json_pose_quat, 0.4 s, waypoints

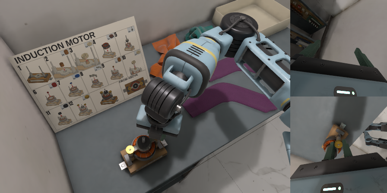R 409 -287 948, 1 1 -100, -99 12 0, 24. L 172 197 652, 63 -16 -76, 18 98 -6, 110. Base. Camera 411 -63 1507, 8 -54 -84, -99 -15 0
{"right": {"position": [0.409, -0.287, 0.948], "rotation": [0.007, -0.662, 0.750, 0.003], "gripper": 0.024}, "left": {"position": [0.172, 0.197, 0.652], "rotation": [0.340, 0.075, 0.936, -0.057], "gripper": 0.110}, "base": [0.000, 0.000, 0.000]}

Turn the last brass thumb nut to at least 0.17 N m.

{"right": {"position": [0.408, -0.287, 0.948], "rotation": [0.005, -0.607, 0.794, 0.001], "gripper": 0.019}}
